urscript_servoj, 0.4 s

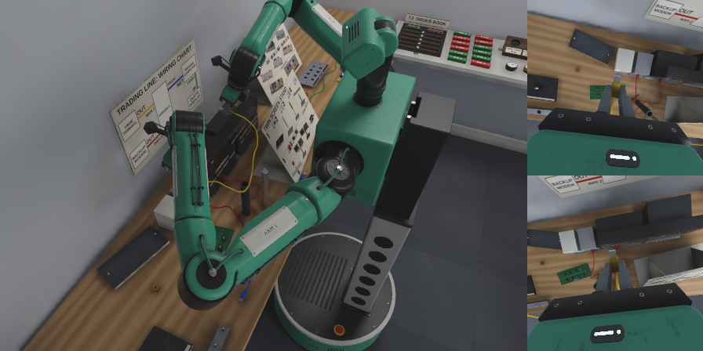R joints 117 16 -95 113 -85 85 -84, 484 27 399, 35 0 -94, 1 -100 0, 14. L joints 107 72 -84 127 91 -92 55, 487 330 398, 35 -1 -94, -1 -100 1, 14. Torso joints 676. Base. Camera -39 889 1192, 28 -60 -75, -91 -41 -1
servoj([2.0407, 0.2851, -1.6515, 1.9752, -1.4902, 1.4809, -1.4654]) # right
rq_move(223) # right
servoj([1.8677, 1.2558, -1.4707, 2.2224, 1.5891, -1.6054, 0.9622]) # left
rq_move(223) # left
set_torso([0.676])
set_base([0.000, 0.000, 0.0000])

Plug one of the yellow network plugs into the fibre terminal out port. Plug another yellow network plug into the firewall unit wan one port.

rq_move(255) # right
rq_move(255) # left
